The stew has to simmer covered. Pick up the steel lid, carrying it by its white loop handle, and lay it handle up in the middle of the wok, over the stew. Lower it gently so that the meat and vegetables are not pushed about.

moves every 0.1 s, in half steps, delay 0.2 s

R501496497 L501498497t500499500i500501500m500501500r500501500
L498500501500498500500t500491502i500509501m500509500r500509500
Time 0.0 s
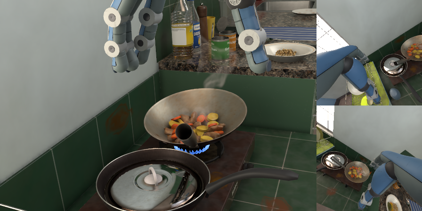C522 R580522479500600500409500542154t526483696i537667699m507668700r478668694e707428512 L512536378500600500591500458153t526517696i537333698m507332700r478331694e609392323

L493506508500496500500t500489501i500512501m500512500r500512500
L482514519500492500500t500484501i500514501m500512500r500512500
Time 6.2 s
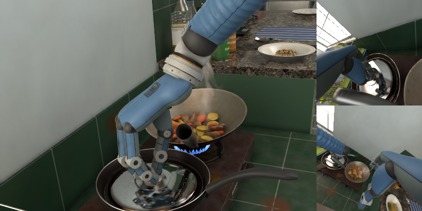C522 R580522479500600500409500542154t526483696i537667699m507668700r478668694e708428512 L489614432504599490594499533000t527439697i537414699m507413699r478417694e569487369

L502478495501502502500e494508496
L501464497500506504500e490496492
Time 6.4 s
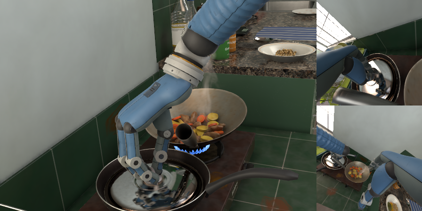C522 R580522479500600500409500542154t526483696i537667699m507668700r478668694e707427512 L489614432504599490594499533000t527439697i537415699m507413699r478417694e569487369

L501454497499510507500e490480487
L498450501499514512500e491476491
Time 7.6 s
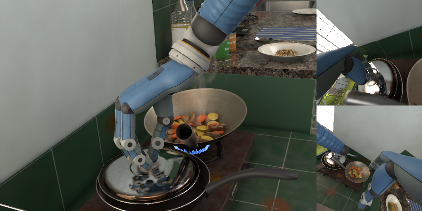C522 R580522479500600500409500542154t526483696i537667699m507668700r478668694e708428512 L488605433495599488597508523000t527439697i537414700m507413700r478417694e568477366

hold
L504492494
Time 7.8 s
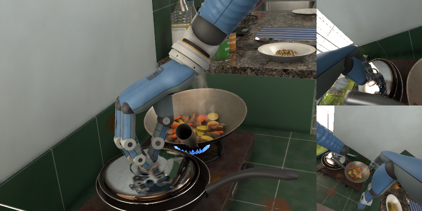C522 R580522479500600500409500542154t526483696i537667699m507668700r478668694e708428512 L488605433495599488597508523000t527439697i537414700m507413700r478417694e568477366

hold
hold
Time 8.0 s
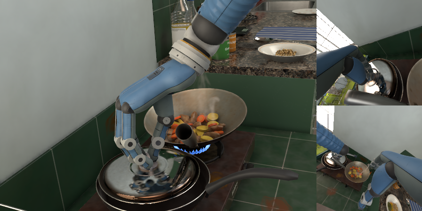C522 R580522479500600500409500542154t526483696i537667699m507668700r478668694e708428512 L488605432495599488597508523000t527439697i537414700m507413700r478417694e568476366

hold
L494490505499504498500
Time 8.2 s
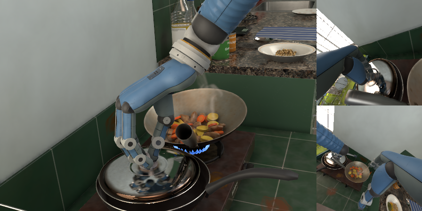C522 R580522479500600500409500542154t526483696i537667699m507668700r478668694e708428512 L488605432495599488597508523000t527439697i537414700m507413700r478417694e568476366

L483484516499510498500
L470476531498516496500
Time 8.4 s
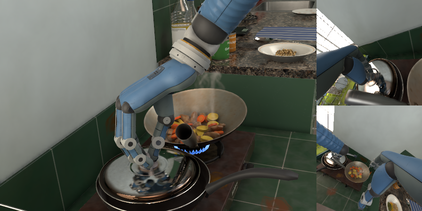C522 R580522479500600500409500542154t526483696i537667699m507668700r478668694e708428512 L488605432495599488597508523000t527439697i537414700m507413700r478417694e568476366

L461470544501522497500t502476491i499515493m500508495
L457468556501530497500
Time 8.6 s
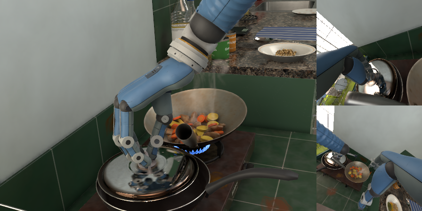C522 R580522479500600500409500542154t526483696i537667699m507668700r478668694e708428512 L487604434496599488598507520000t527439697i537414700m507413700r478417694e568477366

L457468565502538499500
L465472573503544501500
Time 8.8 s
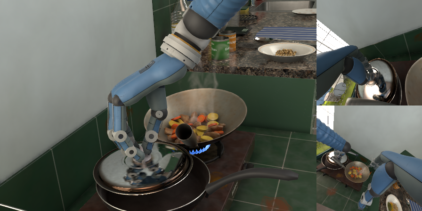C522 R580522479500600500409500542154t526483696i537667699m507668700r478668694e708428512 L483602438496599487599505515000t527439697i537414699m507413699r478417694e567479366

L473476578505548502500
L490482579506550504500
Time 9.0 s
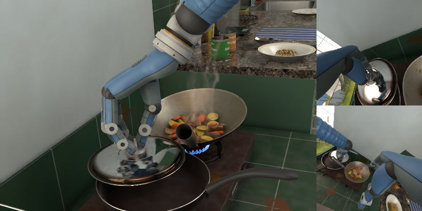C522 R580522479500600500409500542154t526483696i537667699m507668700r478668694e708428512 L480600443496599487600504505000t527438697i536414699m507413699r478417694e567482366

L500486579507550506500
L511490578510552507500
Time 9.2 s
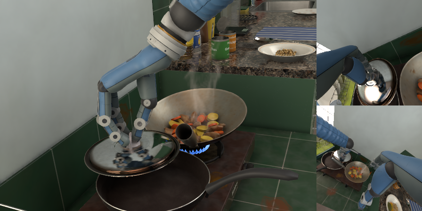C522 R580522479500600500409500542154t526483696i537667699m507668700r478668694e708428512 L478599449495599488600504492000t527438697i536414699m507413699r478417694e567485366

L521492581510552507500e495532498
L528492582510552507500
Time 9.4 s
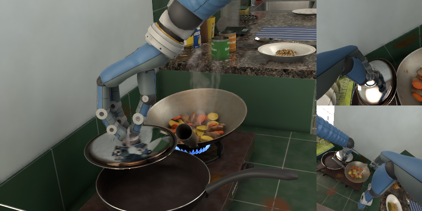C522 R580522479500600500409500542154t526483696i537667699m507668700r478668694e708428512 L478598456493599490598505479000t527438697i536414699m507413699r478417694e567486366

L537492582510550507500
L543490581511548506500
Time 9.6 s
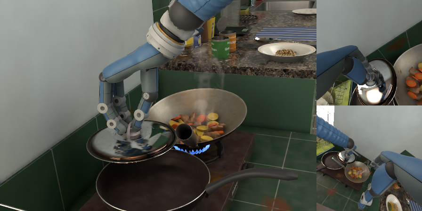C522 R580522479500600500409500542154t526483696i537667699m507668700r478668694e708428512 L479598462491599493594506465000t527438697i536414699m507413699r478417694e567486366

L549488581511544506500
L558484579511540504500t501477491i500515494
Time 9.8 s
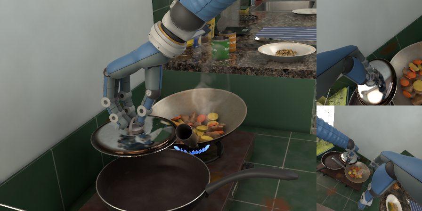C522 R580522479500600500409500542154t526483696i537667699m507668700r478668694e708427512 L481597469488599495588508453000t527438697i536414699m507413699r478417694e566487366

L561482578511538504500
L567478577509536505500
